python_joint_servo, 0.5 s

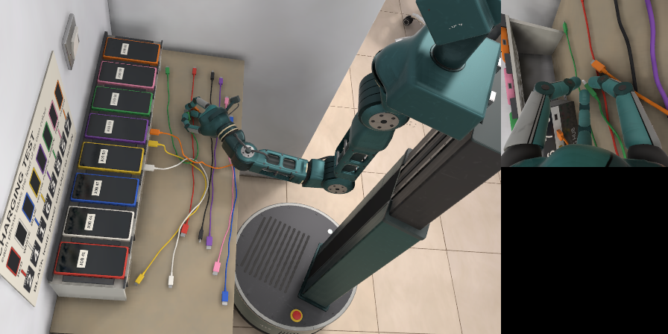R joints -16 -8 104 -94 -44 -78, 534 -21 30, 80 -27 -53, -40 42 -82, 15, tips 0 -16 153, 14 8 153, -13 8 152. Torso joints 663. Base. Camera 205 733 1228, 7 -49 -87, -89 -41 17
arm.servo_j([-0.285, -0.143, 1.810, -1.639, -0.776, -1.358])
arm.gripper.move(0.015)
arm.move_thumb(0.000, -0.016, 0.153)
arm.move_index(0.014, 0.008, 0.153)
arm.move_middle(-0.013, 0.008, 0.152)
torso.move(0.663)
base.move(0.000, 0.000, 0.000)

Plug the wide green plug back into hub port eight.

arm.servo_j([-0.292, -0.137, 1.785, -1.668, -0.773, -1.418])
arm.gripper.move(0.014)
arm.move_middle(-0.013, 0.008, 0.153)
